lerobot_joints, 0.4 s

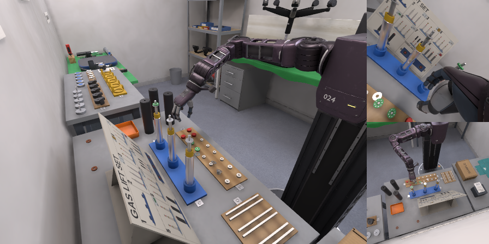R joints 76 81 -87 109 63 -48 36, 482 -356 155, 1 -1 -100, 100 3 1, 34, tips 13 16 105, 20 62 105, 5 63 106, -8 34 56, -18 33 50. Torso joints 649. Base. Camera 775 243 561, -37 -76 -54, -89 45 -2
{"j1.pos": 76.4, "j2.pos": 81.3, "j3.pos": -87.0, "j4.pos": 108.8, "j5.pos": 63.1, "j6.pos": -48.3, "j7.pos": 35.5, "grip.pos": 42, "thumb_x.pos": 12.5, "thumb_y.pos": 15.9, "thumb_z.pos": 104.6, "index_x.pos": 20.4, "index_y.pos": 62.4, "index_z.pos": 105.2, "middle_x.pos": 4.8, "middle_y.pos": 62.9, "middle_z.pos": 105.5, "ring_x.pos": -8.2, "ring_y.pos": 33.8, "ring_z.pos": 55.6, "little_x.pos": -17.6, "little_y.pos": 33.1, "little_z.pos": 49.8, "t1.pos": 648.9, "forward.pos": 0.0, "left.pos": 0.0, "turn_left.pos": 0.0}

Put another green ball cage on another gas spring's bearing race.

{"j1.pos": 70.8, "j2.pos": 80.0, "j3.pos": -98.1, "j4.pos": 111.3, "j5.pos": 42.0, "j6.pos": -40.5, "j7.pos": 58.0, "grip.pos": 43, "thumb_x.pos": 12.7, "thumb_y.pos": 15.4, "thumb_z.pos": 104.6, "index_x.pos": 20.4, "index_y.pos": 62.4, "index_z.pos": 105.2, "middle_x.pos": 4.8, "middle_y.pos": 62.9, "middle_z.pos": 105.5, "ring_x.pos": -8.3, "ring_y.pos": 33.7, "ring_z.pos": 55.2, "little_x.pos": -18.2, "little_y.pos": 33.1, "little_z.pos": 49.1, "t1.pos": 648.3, "forward.pos": 0.0, "left.pos": -0.2, "turn_left.pos": 0.0}
